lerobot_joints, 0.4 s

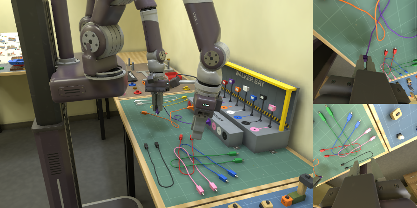R joints 43 24 28 106 0 31 -20, 288 -401 184, -12 11 -99, -39 -92 -5, 36. L joints -37 16 61 94 70 12 15, 282 -33 105, -4 -21 -98, 74 -67 12, 12. Torso joints 783. Base. Camera -2 -980 531, 26 89 -38, 96 -28 -1
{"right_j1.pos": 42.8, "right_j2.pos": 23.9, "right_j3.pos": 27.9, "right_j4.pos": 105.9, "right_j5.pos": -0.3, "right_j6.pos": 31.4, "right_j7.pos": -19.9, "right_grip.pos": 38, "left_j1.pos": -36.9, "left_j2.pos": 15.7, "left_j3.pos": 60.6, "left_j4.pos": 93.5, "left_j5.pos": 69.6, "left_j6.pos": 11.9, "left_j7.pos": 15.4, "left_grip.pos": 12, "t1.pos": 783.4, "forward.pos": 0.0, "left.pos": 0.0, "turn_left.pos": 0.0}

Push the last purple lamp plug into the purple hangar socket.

{"right_j1.pos": 42.8, "right_j2.pos": 23.9, "right_j3.pos": 27.9, "right_j4.pos": 105.9, "right_j5.pos": -0.3, "right_j6.pos": 31.4, "right_j7.pos": -19.9, "right_grip.pos": 38, "left_j1.pos": -41.0, "left_j2.pos": 22.1, "left_j3.pos": 39.7, "left_j4.pos": 111.3, "left_j5.pos": 64.4, "left_j6.pos": -21.9, "left_j7.pos": 12.1, "left_grip.pos": 0, "t1.pos": 783.3, "forward.pos": 0.0, "left.pos": 0.0, "turn_left.pos": 0.0}
